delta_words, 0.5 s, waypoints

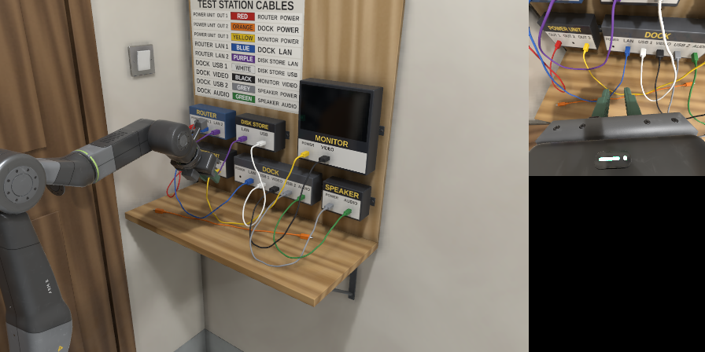R -145 462 1140, 30 69 65, 91 0 -42, 26. Base. Camera 1426, 0 37 93, 100 0 0

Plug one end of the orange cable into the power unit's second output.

R left 40 down 10 near 40 ccw 22
